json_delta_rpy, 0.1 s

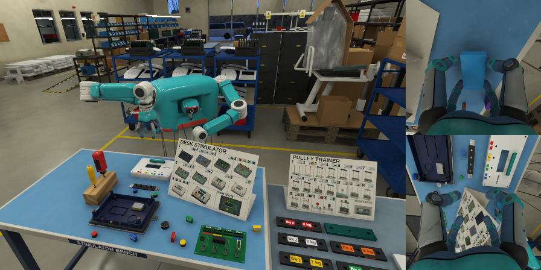R 361 -360 324, -1 0 -100, -13 99 0, 61, tips 0 -37 123, 37 0 123, 0 37 123, -37 0 123. L 337 -73 22, 0 -1 -100, -95 -30 1, 52, tips 0 33 122, 33 0 122, 0 -33 122, -33 0 122. Base. Camera 1322 -617 800, -77 44 -45, 51 86 -2

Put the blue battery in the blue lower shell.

{"left": {"position": {"x": 3.8, "y": 19.2, "z": 17.8}, "rotation": {"roll": 0.0, "pitch": 0.0, "yaw": 2.0}, "grip": 0.30}}
